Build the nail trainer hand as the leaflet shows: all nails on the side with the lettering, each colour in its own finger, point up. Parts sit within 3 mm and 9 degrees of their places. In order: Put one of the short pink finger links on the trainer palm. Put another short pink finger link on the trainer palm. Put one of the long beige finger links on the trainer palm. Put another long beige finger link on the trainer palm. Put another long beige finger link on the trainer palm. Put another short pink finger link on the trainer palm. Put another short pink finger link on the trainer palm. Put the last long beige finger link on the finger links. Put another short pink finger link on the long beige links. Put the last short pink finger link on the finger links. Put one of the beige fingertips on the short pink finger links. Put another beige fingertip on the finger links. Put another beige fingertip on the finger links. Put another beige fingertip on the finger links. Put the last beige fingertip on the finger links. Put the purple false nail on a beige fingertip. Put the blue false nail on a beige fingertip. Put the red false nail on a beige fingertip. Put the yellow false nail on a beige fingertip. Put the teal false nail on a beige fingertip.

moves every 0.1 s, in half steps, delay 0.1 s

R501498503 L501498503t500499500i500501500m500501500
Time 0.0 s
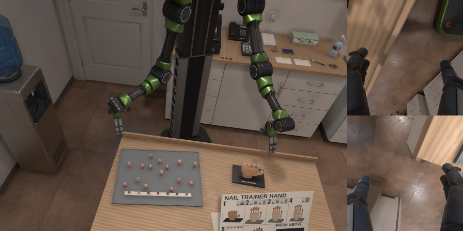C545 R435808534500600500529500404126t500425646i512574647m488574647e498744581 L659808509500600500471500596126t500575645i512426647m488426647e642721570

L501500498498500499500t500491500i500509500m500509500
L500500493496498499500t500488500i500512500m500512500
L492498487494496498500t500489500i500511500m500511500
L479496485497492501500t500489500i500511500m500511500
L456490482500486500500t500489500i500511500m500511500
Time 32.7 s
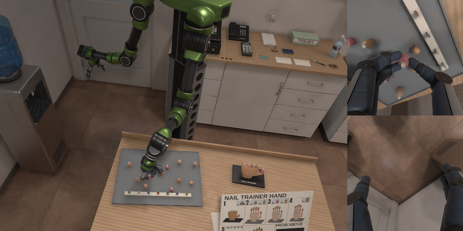C545 R371828687500600500427500432126t500425646i512574647m488574647e440764652 L491807443500600500435500424009t500513644i512486646m488488646e533764537

L683478524502482497500
L684478523502482497500
L684478523502482497500
L684478523501482498500
L684478523501482498500
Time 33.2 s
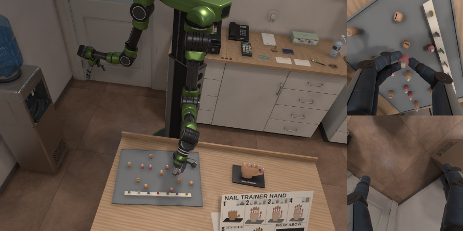C545 R371828687500600500427500432126t500425646i512574647m488574647e440764652 L531802449500600501446501416009t500513644i512486646m488488646e543767547

L684478523501480498500
L684478523502480497500
L684478523502482497500
L684478523504482498500
L677478522503482499500
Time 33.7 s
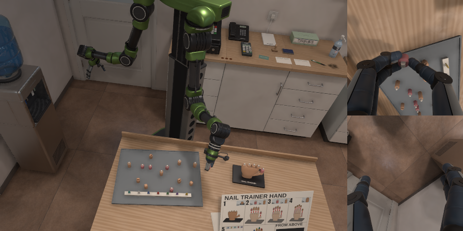C545 R371828687500600500427500432126t500425646i512574647m488574647e440764652 L570797455501600502459502409009t500513644i512486646m488488646e549767547

L666480520501484498500
L647482519501486498500
L628484515501488498500
L603486513501490498500
L580488511501492498500
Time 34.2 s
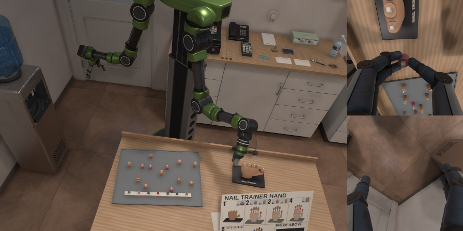C545 R371828687500600500427500432126t500425646i512574647m488574647e440764652 L604793459500600503470503405009t500513644i512486646m488488646e561764540

L555492509501494498500
L534494507
L519496504
hold
hold
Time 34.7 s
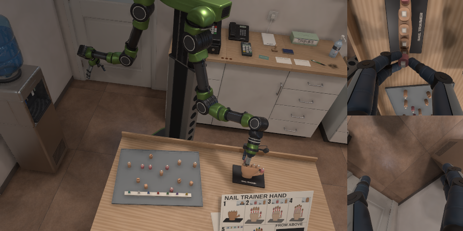C545 R371828687500600500427500432126t500425646i512574647m488574647e440764652 L616792461501600504474504404009t500513644i512486646m488488646e566762537

hold
Lt500489496m500509497
hold
L501500503
hold
L499500502
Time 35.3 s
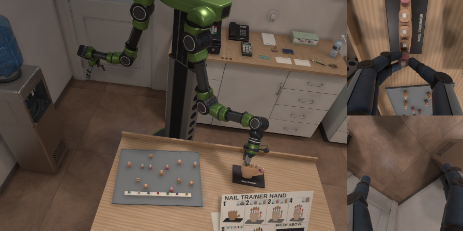C545 R371828687500600500427500432126t500425646i512574647m488574647e440764652 L617792461501600504474504404009t500513645i512486646m488488646e566762537

Lt500490496i500510496
Lm500508497
Lt500491496
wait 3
L502502501501498498500
L502506501503498499500t500489496i500511496m500509497
L502510501503498499500
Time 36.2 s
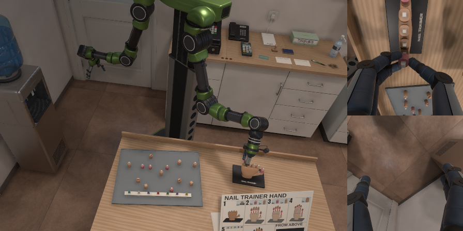C545 R371828687500600500427500432126t500425646i512574647m488574647e440764652 L616792461501600504474504403009t500513645i512486646m488488646e566762537

L502514501
L502516501
L502518501
L502516501t500490496i500510496
L503516502
